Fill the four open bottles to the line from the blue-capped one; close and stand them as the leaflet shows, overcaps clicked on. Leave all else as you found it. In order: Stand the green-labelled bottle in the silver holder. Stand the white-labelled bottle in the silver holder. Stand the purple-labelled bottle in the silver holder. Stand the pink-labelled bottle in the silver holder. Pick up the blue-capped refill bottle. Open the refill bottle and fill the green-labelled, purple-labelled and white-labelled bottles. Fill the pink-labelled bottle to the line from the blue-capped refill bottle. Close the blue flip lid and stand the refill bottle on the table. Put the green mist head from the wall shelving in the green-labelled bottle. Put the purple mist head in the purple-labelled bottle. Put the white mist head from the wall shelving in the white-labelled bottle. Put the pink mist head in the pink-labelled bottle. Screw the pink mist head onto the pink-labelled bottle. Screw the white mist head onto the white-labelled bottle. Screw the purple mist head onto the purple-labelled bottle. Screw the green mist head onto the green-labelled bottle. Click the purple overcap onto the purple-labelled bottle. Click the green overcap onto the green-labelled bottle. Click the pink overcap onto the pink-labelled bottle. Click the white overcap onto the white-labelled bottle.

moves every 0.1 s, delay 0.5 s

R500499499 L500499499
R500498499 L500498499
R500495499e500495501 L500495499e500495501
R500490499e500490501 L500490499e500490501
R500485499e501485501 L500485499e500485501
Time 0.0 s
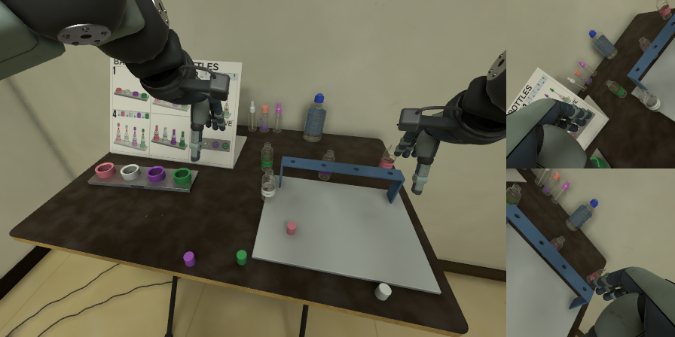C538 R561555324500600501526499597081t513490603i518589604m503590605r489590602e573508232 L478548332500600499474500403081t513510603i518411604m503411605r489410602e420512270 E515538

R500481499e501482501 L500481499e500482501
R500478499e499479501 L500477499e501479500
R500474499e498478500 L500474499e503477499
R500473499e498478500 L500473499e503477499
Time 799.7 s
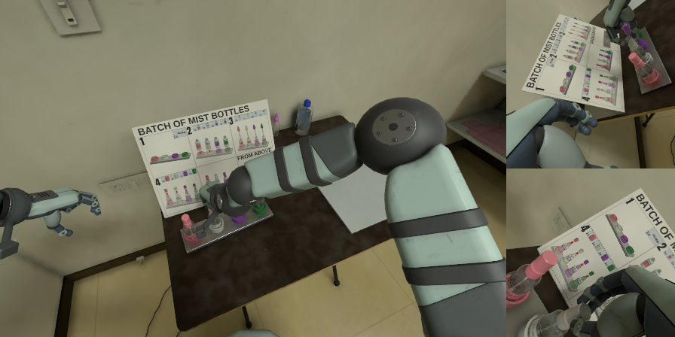C548 R468632335493599508440489579014t512526604i520552605m506552605r491536547e540542301 L402611312500600500450500413050t512492604i520430605m505430605r492466555e371581236 E500548

Rt501490500i500510500m500511500r501498505
Rt501489500i500511500m500511500r501498506
Rt500490500i500509500m500509501r500499505
hold
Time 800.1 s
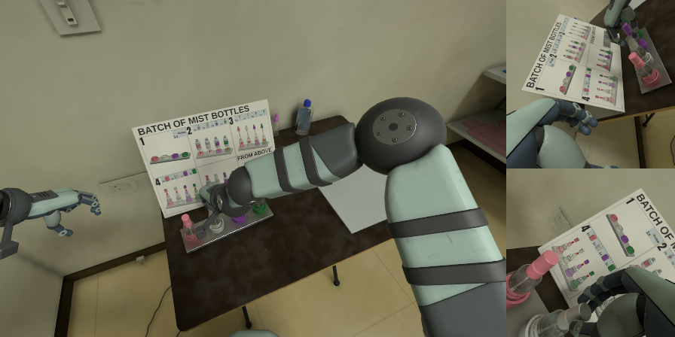C548 R468632334493599508440489579017t512524604i520554606m506554605r491536547e540542301 L402611312500600500450500413050t512492604i520430605m505430605r492466555e371581236 E500548

Rr500500502
hold
hold
hold
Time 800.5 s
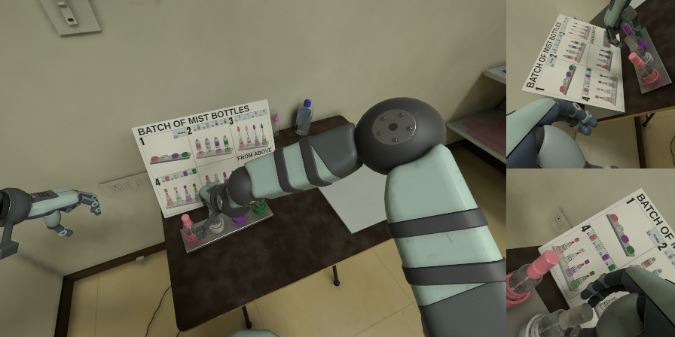C548 R468632334493599508440489579037t513515604i520564606m506565605r492534552e540542301 L402611312500600500450500413050t512492604i520430605m505430605r492466555e371581236 E500548

hold
hold
R501499499
R501498499
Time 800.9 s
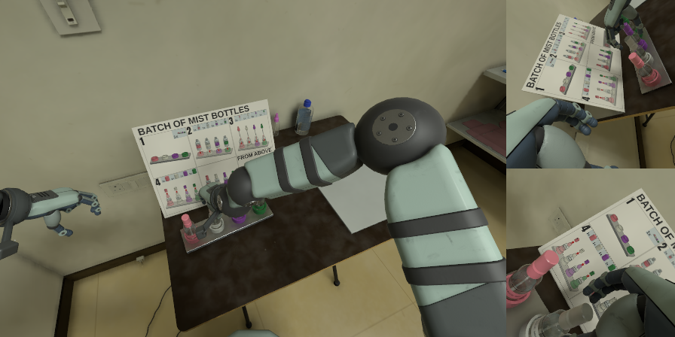C548 R468632334493599508440489579049t512508604i520570606m506570606r492534555e540542301 L402611312500600500450500413050t512492604i520430605m505430605r492466555e371581236 E500548

hold
hold
R503494499
R506481498
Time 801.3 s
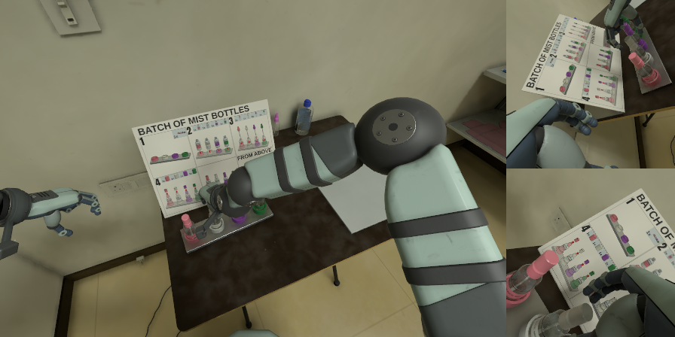C548 R468632334493599508440489579049t512508604i520570606m506570606r492534555e540542301 L402611312500600500450500413050t512492604i520430605m505430605r492466555e371581236 E500548

R515472496499500499500
R536475495499499499500
R554483495498499499500
R561490495498499499500e558491490
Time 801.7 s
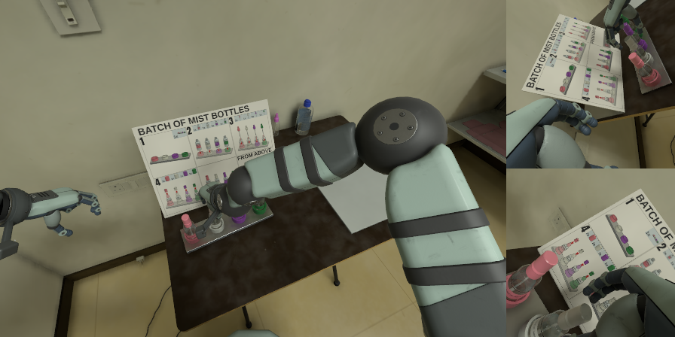C548 R468631334493599508440489579049t512508604i520570606m506570606r492534555e541541301 L402611312500600500450500413050t512492604i520430605m505430605r492466555e371581236 E500548

R564492494498499499500e561496486
R563493494498499499500e560499480
R561492494498499499500e559501474
R562492494498499498500e558505470
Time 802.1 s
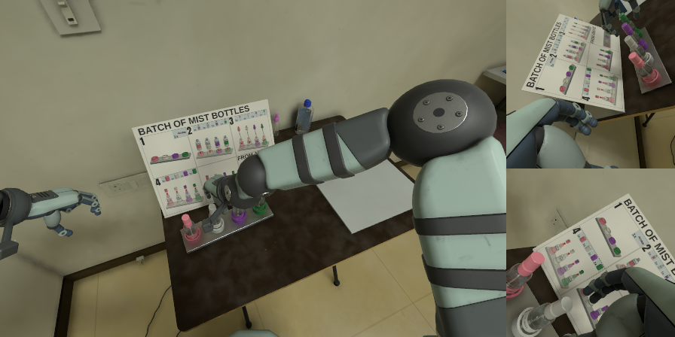C548 R476622333494600508439490579049t512508604i520570606m506570606r492534555e549534298 L402611312500600500450500413050t512492604i520430605m505430605r492466555e371581236 E500548

R561492494
R562493495498499499500
R562493495498499499500
R561492495499499499500
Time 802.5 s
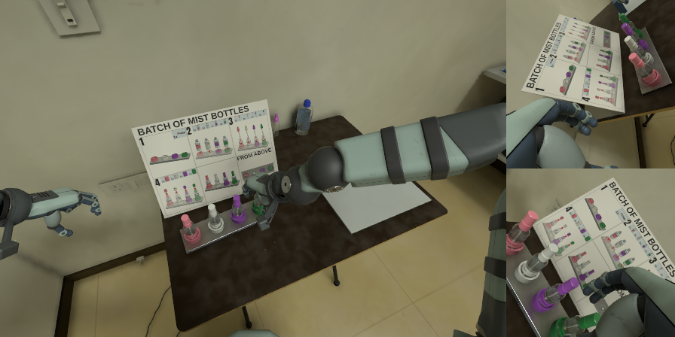C548 R502619332495600505438493578049t512508604i520570606m506570606r492534555e574531291 L402611312500600499450499413050t512492604i520430605m505430605r492466555e371581235 E500548

R560492495499499498500
R559493496498499498500e529526463
R555493497498499498500e523527469
R545495497e517528478
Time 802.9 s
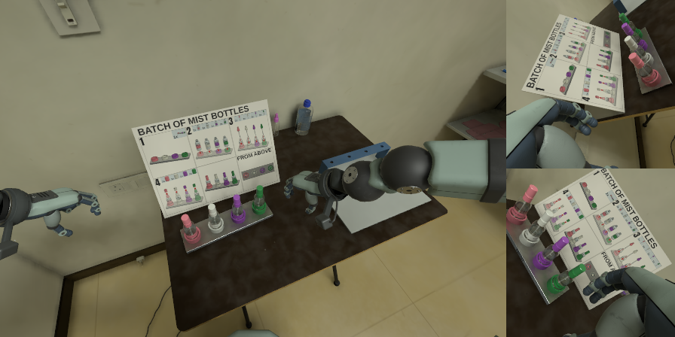C548 R529616330497600503437496578049t512508604i520570606m506570606r492534555e599535276 L402611312500600500450500413050t512492604i520430605m505430605r492466555e371581236 E500548

R533496498e510521487
R516498499499500499500e504510496
hold
R500499499
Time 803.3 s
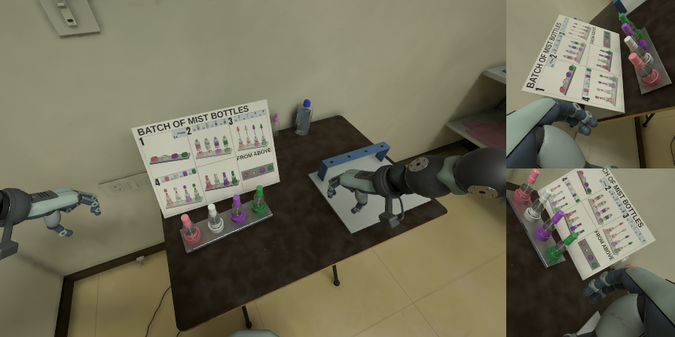C548 R555613328499600501436498577049t512508604i520570606m506570606r492534555e615545258 L402611312500600500450500413050t512492604i520430605m505430605r492466555e370581236 E500548

hold
hold
hold
hold
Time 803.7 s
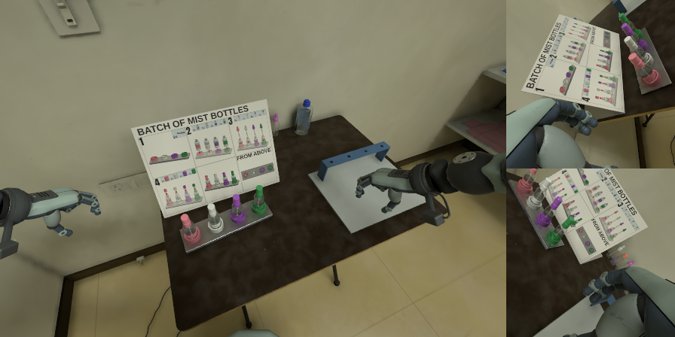C548 R570611327500600500435500576049t512508604i520570606m506570606r492534555e620554251 L402611312500600500450500413050t512492604i520430605m505430605r492466555e370581236 E500548

hold
hold
hold
hold
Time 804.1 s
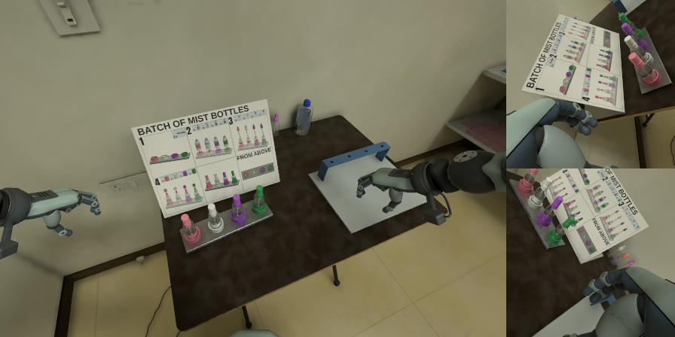C548 R570611327500600499435501576049t512508604i520570606m506570606r492534555e620554251 L402611312500600500450499413050t512492604i520430605m505430605r492466555e370581236 E500548

hold
hold
hold
hold
